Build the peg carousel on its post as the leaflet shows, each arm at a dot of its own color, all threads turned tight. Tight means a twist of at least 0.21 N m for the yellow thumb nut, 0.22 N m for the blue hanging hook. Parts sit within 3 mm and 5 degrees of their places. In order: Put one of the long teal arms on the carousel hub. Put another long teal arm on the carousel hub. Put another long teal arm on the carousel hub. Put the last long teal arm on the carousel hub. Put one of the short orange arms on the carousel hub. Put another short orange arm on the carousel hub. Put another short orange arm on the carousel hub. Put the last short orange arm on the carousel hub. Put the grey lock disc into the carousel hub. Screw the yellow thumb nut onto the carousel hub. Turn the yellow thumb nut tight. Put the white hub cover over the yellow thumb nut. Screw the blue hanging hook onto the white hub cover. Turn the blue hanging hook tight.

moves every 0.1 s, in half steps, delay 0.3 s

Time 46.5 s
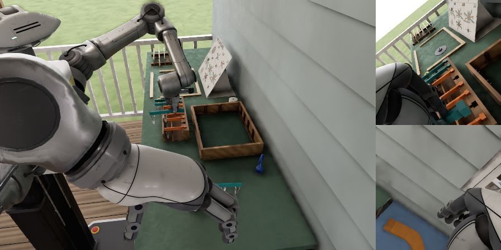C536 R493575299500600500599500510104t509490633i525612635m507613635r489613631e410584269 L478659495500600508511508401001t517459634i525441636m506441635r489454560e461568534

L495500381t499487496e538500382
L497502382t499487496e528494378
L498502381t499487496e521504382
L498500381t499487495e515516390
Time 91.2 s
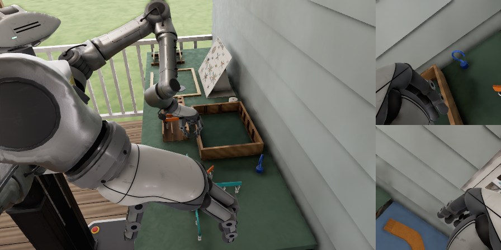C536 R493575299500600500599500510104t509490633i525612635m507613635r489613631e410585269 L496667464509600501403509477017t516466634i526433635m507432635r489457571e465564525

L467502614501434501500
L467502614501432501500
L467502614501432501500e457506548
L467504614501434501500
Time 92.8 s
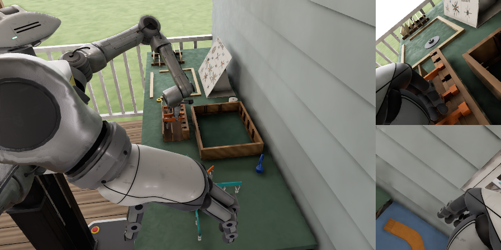C536 R493575299500600500599500510104t509490633i525612635m507613635r489613631e410585269 L476692531499600507511507401017t516466634i526433635m507432635r489457571e448585553

Li500501500m500501500
Lt500497500i500504500m500504500
Lt501496500i500505500m500505500
Li500505500m500505500
Lt500497500i500505500m500505500
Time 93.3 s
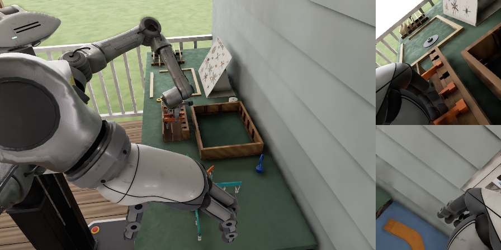C536 R493575299500600500599500510104t509490633i525612635m507613635r489613631e410585269 L476694531499600507511507401016t516465634i526434635m507433635r489457571e449586553

Lt500497500i500505500m500505500
Lt500497500i500506500m500505500
Lt499500500i500502500m500501500
Lt500494498i499504498m499502498r500500499
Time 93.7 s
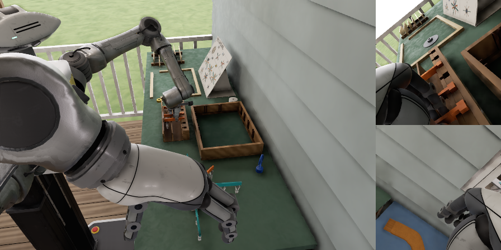C536 R493575299500600500599500510104t509490633i525612635m507613635r489613631e410585269 L476694531499600507511507401006t517461634i526439636m507439635r489457571e449586553

Lt501488496i498506497m499504497r500500497
Lt501486495i498507497m499505497
L497490500t501487496r500500497
L497478500t501487496i498508497m500506498r500500497
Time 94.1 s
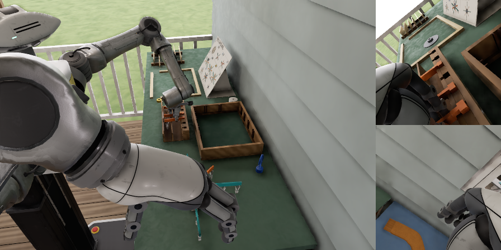C536 R493575299500600500599500510104t509490633i525612635m507613635r489613631e410585269 L476694531499600507511507401003t517460634i526441636m507442635r489457570e448586553

L499464501t501487496r500500497
L499452501t501487496r500499497
L499428501500498500500t501487495r500499497
L499404499500496500500t501487495r500499497
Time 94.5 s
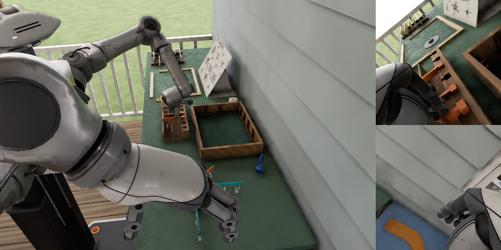C536 R493575299500600500599500510104t509490633i525612635m507613635r489613631e410585269 L476691531499600507511507401001t517459634i526442636m507442635r489456566e447583554

L499396476500490500500t501487495e485444495
L502400449500484500500t501487496r500499498e509450475
L505426418500482503500t501487496
L506458393500480503500t501487496r500498499
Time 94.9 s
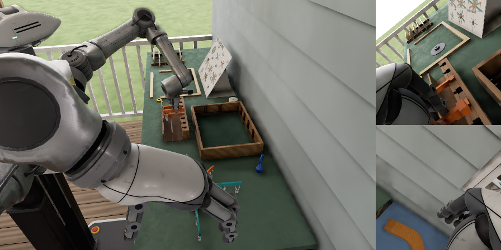C536 R493575299500600500599500510104t509490633i525612635m507613635r489613631e410585269 L476676530500600507512507401001t517459634i526442636m507442635r489455562e442575556

L508482380501480501500t501487496
L507496376500480500500t501487495e588506404
L504500376499480501500t500487495e581496391
L503500377499480501500t500487495e570502393
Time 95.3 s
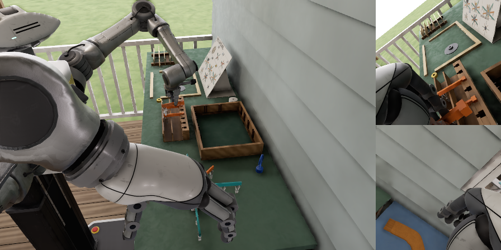C536 R493575299500600500599500510104t509490633i525612635m507613635r489613631e410584269 L478659510498600507527507404001t517459634i526442636m507442635r489453560e454569543

L504500376497480500500t500487496e561520399
L507502376497480500500t500487496e553524404
L505502377497480500500t500487496
L505500377497480500500t500487495
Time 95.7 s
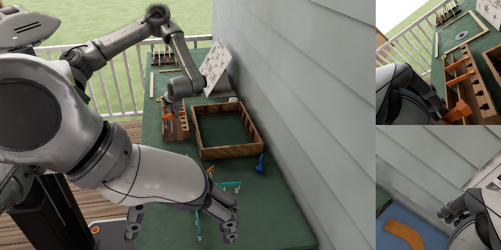C536 R493575299500600500599500510104t509490633i525612635m507613635r489613631e410585269 L479659483497600508541508409001t517459634i526442636m507442635r489453560e470569520

L505500377497480500500t500487495
L504502376497482500500t500487495
L504502376499482499500t500487496
L504500376499480499500t500487496
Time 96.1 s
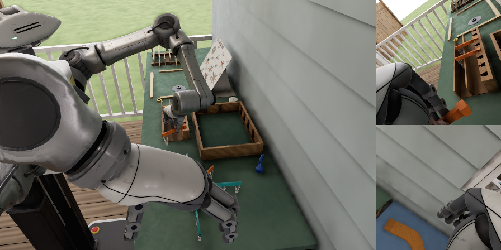C536 R493575299500600500599500510104t509490633i525612635m507613635r489613631e410585269 L481659456496600507554508416001t517459634i526442636m507442635r489453560e478575498

L504500376499480499500t500487496e503526393
L503502377496480498500t500487496e498530392
L504510378496480498500t500487495e491536391
L505522383497482497500t500487495e484548389
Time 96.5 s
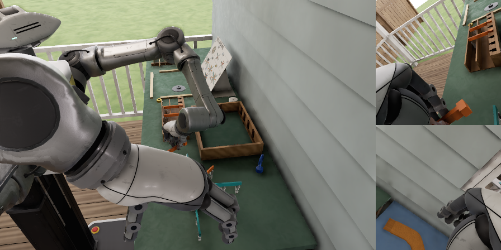C536 R493575299500600500599500510104t509490633i525612635m507613635r489613631e410584269 L483659428495600507566509425001t517460634i526442636m507442635r489453560e481581475

L503550407497486497500t500487495e482562407
L499580438497490497500t500487496e482572429
L498582469t500487496e486570456
L497566491497498497500t500487496e492558477
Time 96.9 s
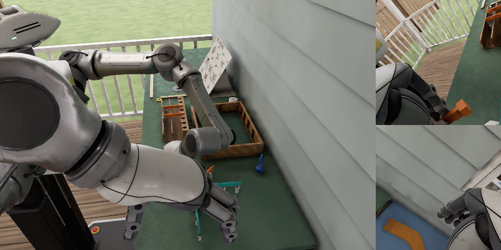C536 R493575299500600500599500510104t509490633i525612635m507613635r489613631e410584269 L485661405494600506575508434001t517459634i526442636m507442635r489453560e479587457

L496548501t500487495
L496534501499500499500t500487495
L497518500t500487496m499506497
L499506501t500487496
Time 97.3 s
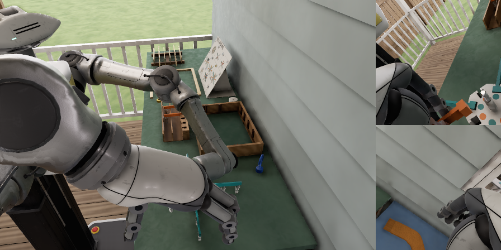C536 R493575299500600500599500510104t509490633i525612635m507613635r489613631e410584269 L485677396494600505578508438001t517460634i526442636m507442635r489453560e476601447

L497500503t500487496
Lt500487495
Lt500487495
Lt499487495
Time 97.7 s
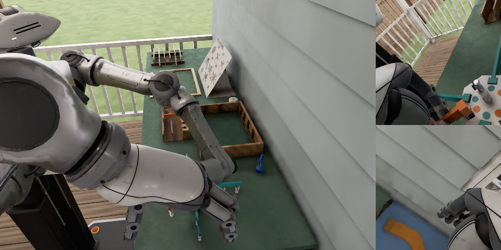C536 R493575299500600500599500510104t509490633i525612635m507613635r489613631e410584269 L485682395494600505578507438001t517460634i526442636m507442635r489453560e476604446

L496500501500502500500t499487496
L496502501498506504500t499487496
L496504501498506504500t499487496
L496506501t499487495
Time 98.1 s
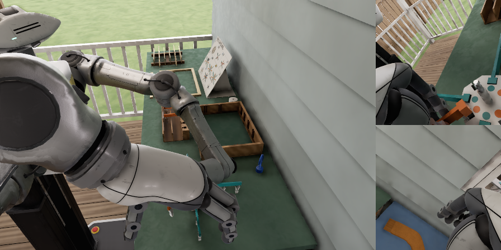C536 R493575299500600500599500510104t509490633i525612635m507613635r489613631e410584269 L485682396494600504578507438001t517460634i526442636m507442635r489453560e476604447

L497506503t499487495
L497506503t499487495
L497506503t499487496
L497506503t499487496
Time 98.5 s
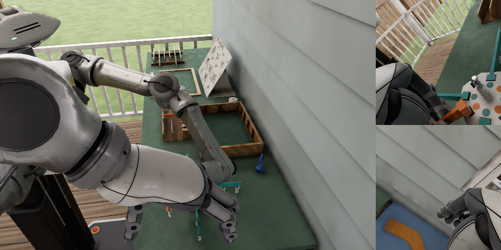C536 R493575299500600500599500510104t509490633i525612635m507613635r489613631e410584269 L484684395492600504576508435001t517460634i526442636m507442635r489453560e475606446

L497506503t499487496
L497508503t499487495
L497508503t499487495
L497508503t499487495
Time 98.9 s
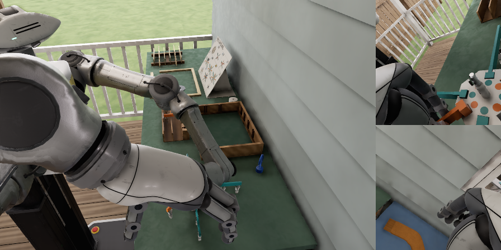C536 R493575299500600500599500510104t509490633i525612635m507613635r489613631e410584269 L484686396493600504576508436001t517460634i526442636m507442635r489453560e475607445

L497510503t499487496
L496508501t499487496
L497506500t499487496
Lt498487495
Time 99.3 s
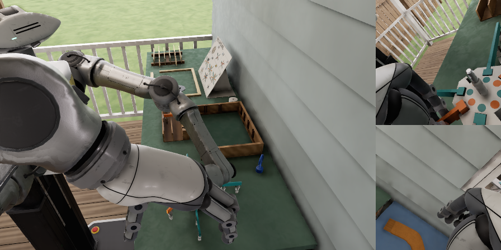C536 R493575299500600500599500510104t509490633i525612635m507613635r489613631e410584269 L484688396493600504576508436001t517460634i526442636m507442635r489453560e475609445

Lt498487495
L497498503t498487495
Lt498487496
Lt499492497i499504498m500503498
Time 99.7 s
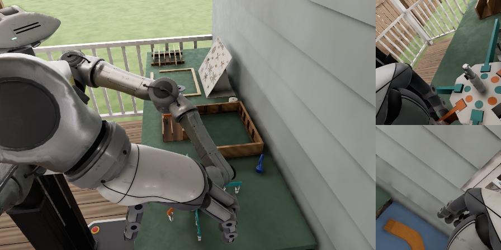C536 R493575299500600500599500510104t509490633i525612635m507613635r489613631e410584269 L485689395493600504576508436001t517460634i526442636m507442635r489453560e474610445

Lt500499500i500501500m500501500
Lt500501500i500499500m500499500
hold
Li500499500m500499500
Lt500501500i500499500m500499500
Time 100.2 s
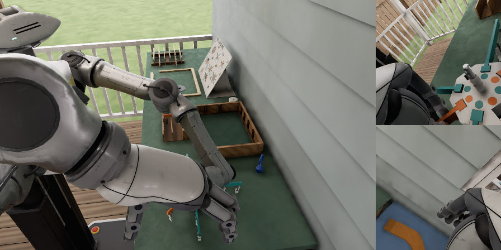C536 R493575299500600500599500510104t509490633i525612635m507613635r489613631e410584269 L485689395493600504576508436003t517461634i526441636m507442636r489453560e475610445

Lt499504500i500496500m500496500
Lt499506500i500493500m500493500r500502504
Lt499504500r500501505
Lt500501500r500501506
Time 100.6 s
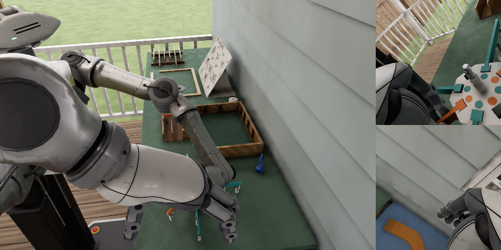C536 R493575299500600500599500510104t509490633i525612635m507613635r489613631e410584269 L485689395493600504576508436006t517462634i526440636m507440636r489453560e475610445

L497492503r500501506
L497476503
L496456504500502500500r500502503
L497434508500504500500r500501502
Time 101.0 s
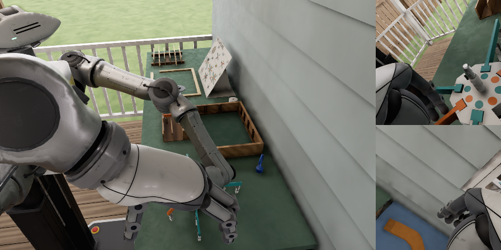C536 R493575299500600500599500510104t509490633i525612635m507613635r489613631e410584269 L485689395493600504576508436017t516467634i526433636m507434636r489454565e475610445

L498422524500506500500
L495422556500510500500
L491436590500516500500
L491462613501516501500
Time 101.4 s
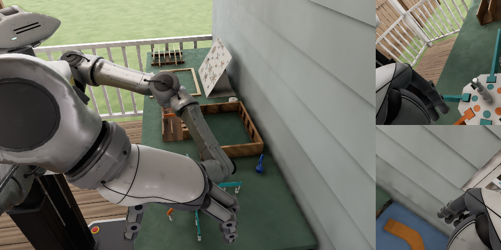C536 R493575299500600500599500510104t509490633i525612635m507613635r489613631e410584269 L484678397493600504575508434017t516466634i526433636m507433636r489457571e477599449

L492484623501516501500
L490496624501516501500
L490498624503518503500
L490500624503518503500
